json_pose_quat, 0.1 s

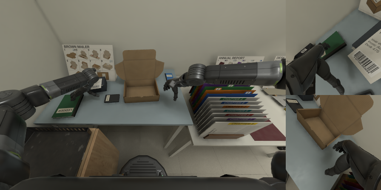R 470 -169 142, -6 -3 -100, 91 41 -7, 83, tips 15 -3 124, 21 96 126, 4 96 126, -13 96 122, -27 95 107. L 509 402 55, 0 0 -100, 8 -100 0, 96, tips 15 34 109, 21 -126 110, 4 -127 111, -13 -128 107, -30 -122 87. Base. Head 0 49. Camera 72 1 586, 66 0 -75, 0 -100 0
{"right": {"position": [0.470, -0.169, 0.142], "rotation": [0.018, -0.542, -0.840, 0.029], "gripper": 0.083, "thumb": [0.015, -0.003, 0.124], "index": [0.021, 0.096, 0.126], "middle": [0.004, 0.096, 0.126], "ring": [-0.013, 0.096, 0.122], "little": [-0.027, 0.095, 0.107]}, "left": {"position": [0.509, 0.402, 0.055], "rotation": [0.001, 0.999, 0.041, 0.000], "gripper": 0.096, "thumb": [0.015, 0.034, 0.109], "index": [0.021, -0.126, 0.110], "middle": [0.004, -0.127, 0.111], "ring": [-0.013, -0.128, 0.107], "little": [-0.030, -0.122, 0.087]}, "base": [0.000, 0.000, 0.000], "head": [0.001, 0.851]}

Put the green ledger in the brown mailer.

{"right": {"rotation": [0.018, -0.542, -0.840, 0.030], "ring": [-0.013, 0.097, 0.122], "little": [-0.028, 0.097, 0.106]}, "left": {"position": [0.497, 0.458, 0.051], "rotation": [-0.001, 0.999, 0.042, 0.000], "thumb": [0.015, 0.035, 0.107], "index": [0.021, -0.128, 0.109], "middle": [0.004, -0.129, 0.109], "ring": [-0.013, -0.129, 0.106], "little": [-0.030, -0.124, 0.085]}}
